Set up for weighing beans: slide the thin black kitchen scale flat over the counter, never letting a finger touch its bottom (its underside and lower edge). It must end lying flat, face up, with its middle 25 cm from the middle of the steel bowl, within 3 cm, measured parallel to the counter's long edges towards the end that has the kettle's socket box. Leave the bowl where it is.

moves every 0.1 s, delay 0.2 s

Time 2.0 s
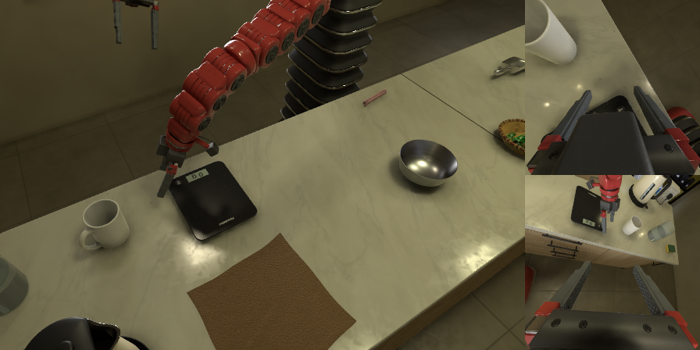C549 R419622465500573432421458455080e430602548 L435680399456589495488500599080e498605438

hold
hold
hold
L502497503
L502496503
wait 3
L501499503
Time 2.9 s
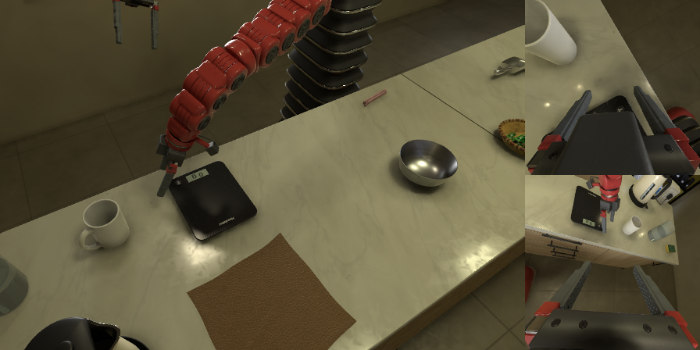C549 R419622465500573432421458455080e430602548 L435680399456589494487500599080e499605439

L502504503
L504509503
L506515503
L507518502500500499500
L509516502
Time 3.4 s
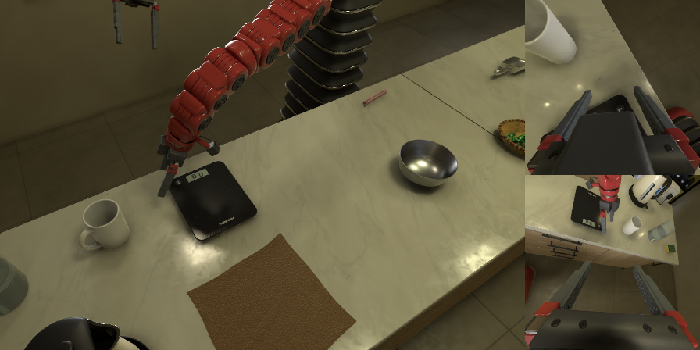C549 R419622465500573432421458455080e430602548 L436681399456589495487500599080e499606439

L511511501
L512507501
L514506501
L516504502500499500500
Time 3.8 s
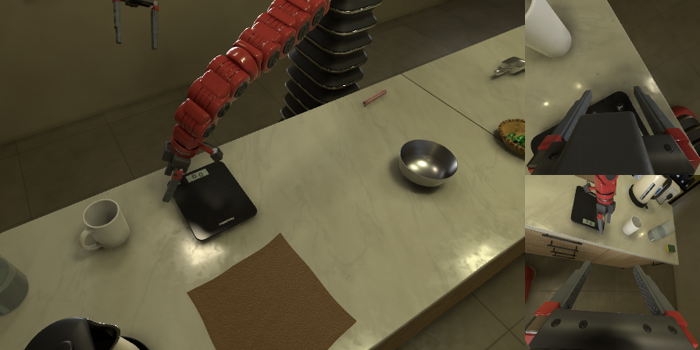C549 R419622464500573432421458455080e430602548 L438686399456590495487500599080e500608439

L518503503e514506504
L523502505500498499500e518505506
L530502506500497499500
L537502506501496498500
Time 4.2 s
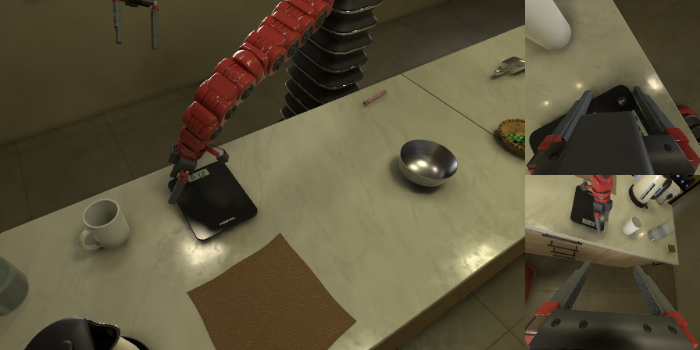C549 R419622465500573432421458455080e430602548 L441687399456590494487500599080e503611440

L541502506502495498500
L543501505502495498500
R501499501 L543501504502495498500
L544501503501495498500
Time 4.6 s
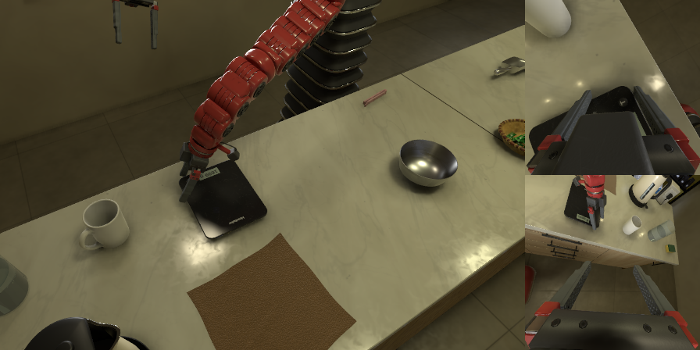C549 R419622465500573432421458455080e430602548 L449688400456590492485501599080e510612443

L543500502
L537499502501496498500e528487496
L531500502e524480490
R501499501 L524501504e519470483
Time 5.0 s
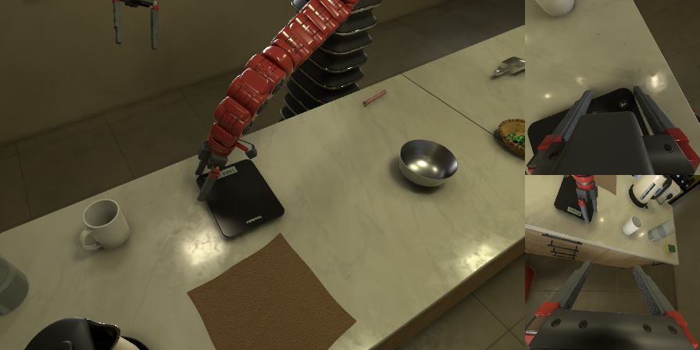C549 R419622465500573432421458455080e430602548 L460688401457590491481501598080e520611446

R501499501 L526501503502498498500e515461478
L534502502502498497500e510458478
L543503501e510460481
L549502498502498497500e511465484
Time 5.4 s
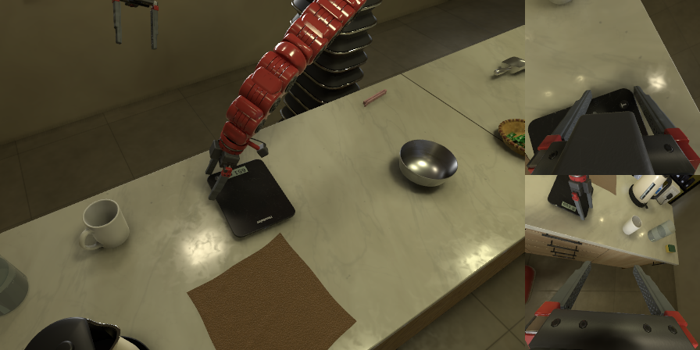C549 R419622465500573432421458455080e430602548 L466687402457590490481501598080e527604442

L552502497502499497500e513472487
L550501497502500497500e512478488
L548501496501501498500e516484491
L546501496501501498500e518489492
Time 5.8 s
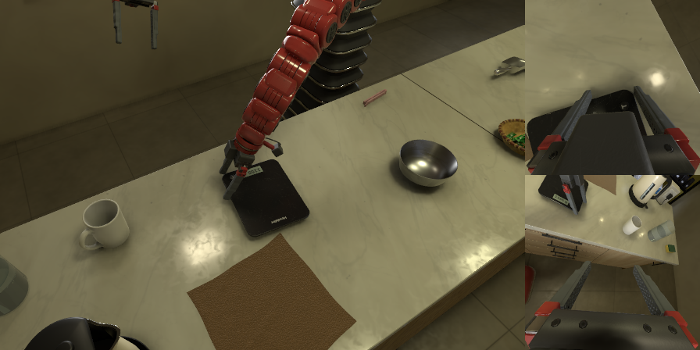C549 R419622465500573432421458455080e430602548 L477688403458590491481501598080e530593438

L545500496500502498500e520492493
R501498501 L545499495
L544499495500502498500
L544499496
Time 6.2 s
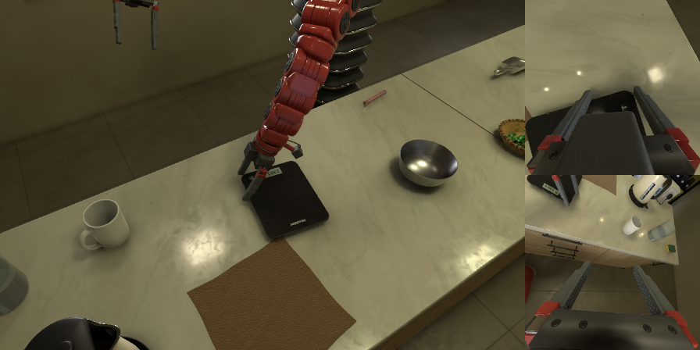C549 R419622465500573432421458455080e430602548 L489688402459591493483500599080e536589436

L543500495501501499500
L543500495501501499500
L543500494
L543500493500501499500
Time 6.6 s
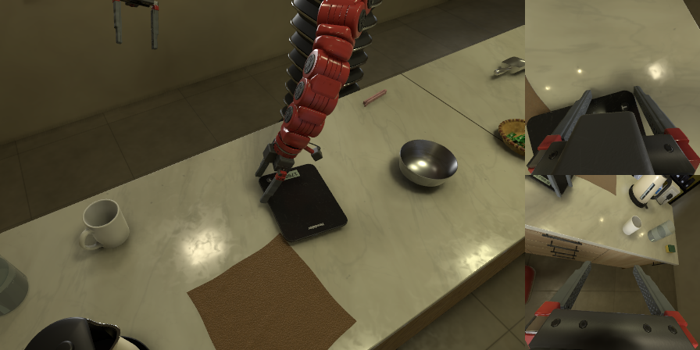C549 R419622465500573432421458455080e430602548 L501688400460591493485501599080e544588435

L544500491500501499500
L544500490
R501499501 L542500490
L542499489500501500500
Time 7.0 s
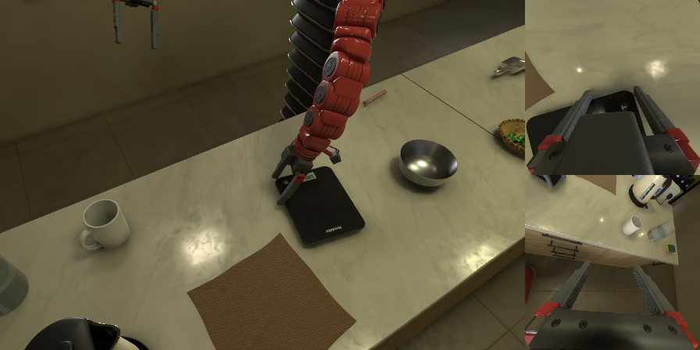C549 R419622465500573432421458455080e430602548 L512688398460591494487500599080e553589435

L541499489
L539499488
L534499490
L526499493
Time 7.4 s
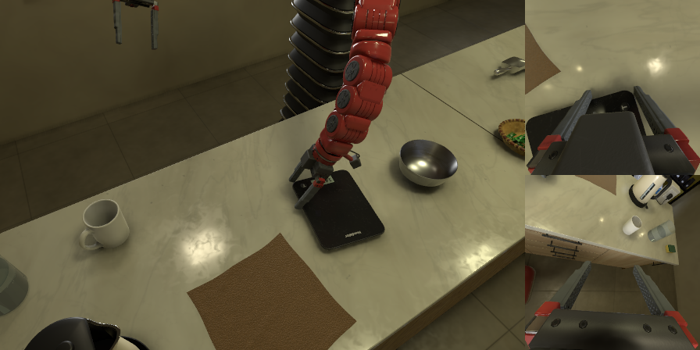C549 R419622464500573432421458455080e430602548 L524688395459591496489500599080e561590433

L520500495
L513500498
hold
hold
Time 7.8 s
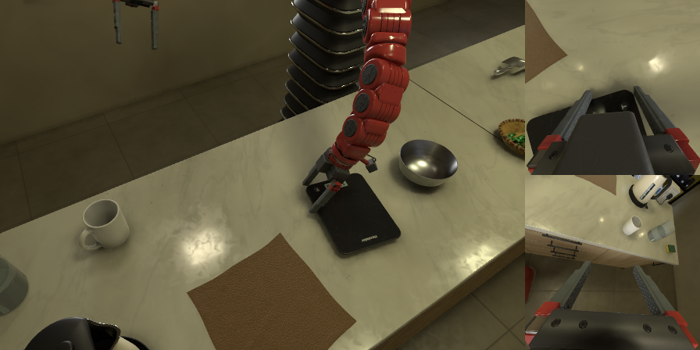C549 R419622465500573432421458455080e430602548 L532688392459591495489500599080e567591432

hold
hold
hold
hold
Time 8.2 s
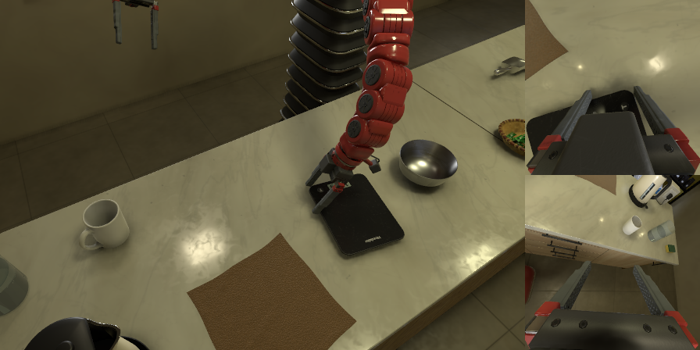C549 R419622465500573432421458455080e430602548 L533688392459591495489500599080e568592432

L500493500
L498487500
L496476500
L496467501
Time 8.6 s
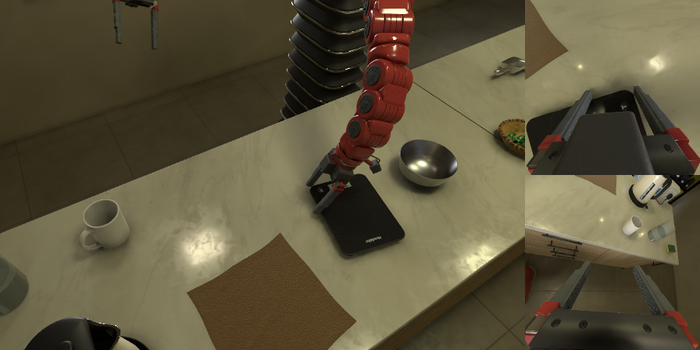C549 R419622465500573432421458455080e430602548 L534688392459591495489500599080e568591432

L498458502
L501453502
L503456503
L504462504e501473506
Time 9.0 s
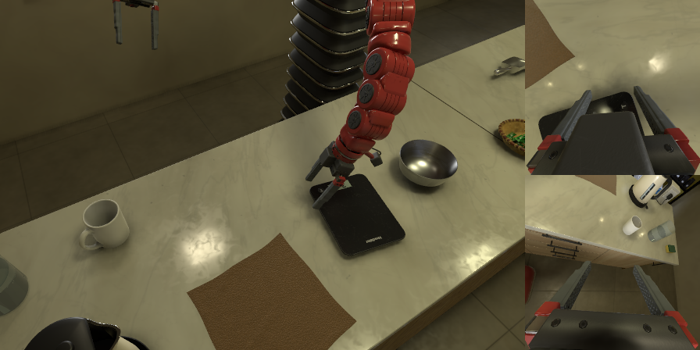C549 R420622464500573432421458455080e430602548 L533680391460592495488501599080e567584433

L504474503
hold
hold
hold
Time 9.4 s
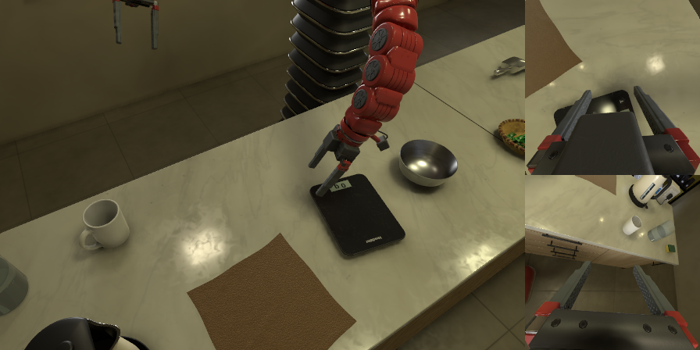C549 R419622465500573432421458455080e430602548 L534668392460592495488501599080e567576435

hold
L500498502
hold
hold
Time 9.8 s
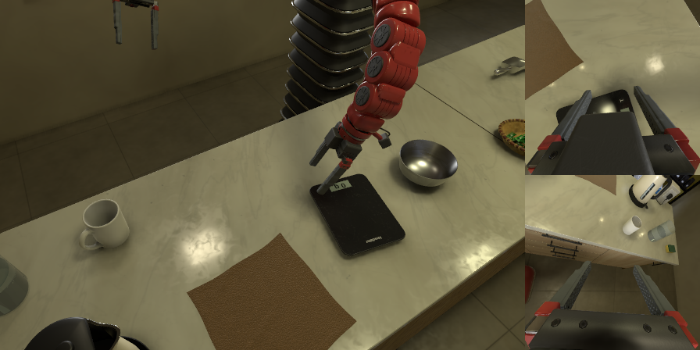C549 R419622464500573432421458455080e430602548 L534667391460591495489500599080e567575435

hold
hold
hold
hold
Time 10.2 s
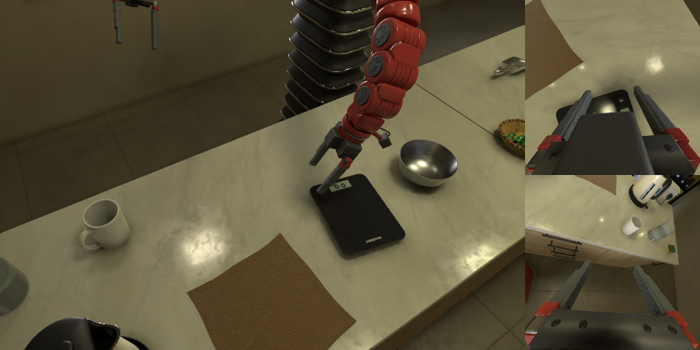C549 R419622464500573432421458455080e430602548 L534667391460591495489500599080e567575435

hold
hold
hold
hold
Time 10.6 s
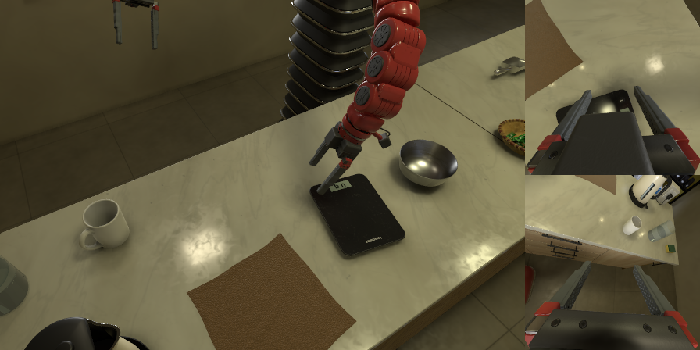C549 R419622464500573432421458455080e430602548 L534667391460591495489500599080e567575435

done
